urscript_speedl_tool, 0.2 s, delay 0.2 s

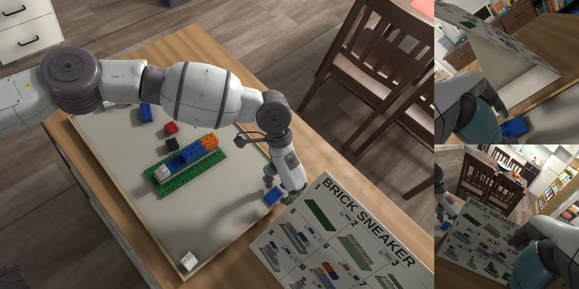R 212 483 -16, 0 100 0, 82 0 57, 119, tips 21 -14 152, 30 130 154, 6 130 155. L 266 810 344, 2 100 -3, -65 4 76, 21, tips 22 -29 153, 23 -87 154, 8 -54 93. Base. Camera 848, 10 85 51, 99 -12 0

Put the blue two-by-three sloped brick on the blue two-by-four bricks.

speedl(in_tool([0.000, 0.000, 0.000, 0.00, 0.00, 0.00]), a=5) # right
rq_move(0) # right
set_thumb([0.000, 0.000, 0.000]) # right
set_index([0.000, 0.000, 0.000]) # right
set_middle([0.000, 0.000, 0.000]) # right
speedl(in_tool([0.000, 0.000, 0.008, 0.00, 0.00, 0.00]), a=5) # left
rq_move(221) # left
set_thumb([0.000, -0.011, 0.000]) # left
set_index([0.000, 0.008, 0.000]) # left
set_middle([0.000, 0.000, 0.000]) # left
set_base([0.000, 0.000, 0.00])
